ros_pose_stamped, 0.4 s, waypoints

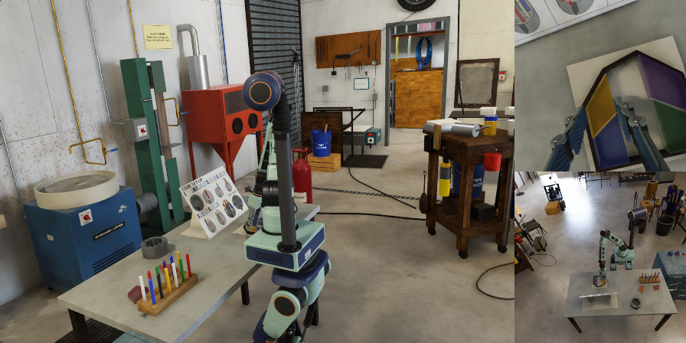R 345 -274 47, 31 1 -95, 0 -100 -1, 45. Base. Camera -668 1241 850, 51 -81 -28, -86 -51 -8
pose: {position: {x: 0.3447, y: -0.2745, z: 0.0468}, orientation: {x: -0.988, y: 0.000, z: -0.156, w: 0.004}}
gripper: {position: 0.0453}
base: {forward: 0.0000, left: 0.0000, turn_left: 0.000}

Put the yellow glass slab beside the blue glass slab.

pose: {position: {x: 0.3448, y: -0.2746, z: 0.0443}, orientation: {x: -0.988, y: 0.001, z: -0.156, w: 0.003}}
gripper: {position: 0.0346}
base: {forward: 0.0000, left: -0.0002, turn_left: 0.000}
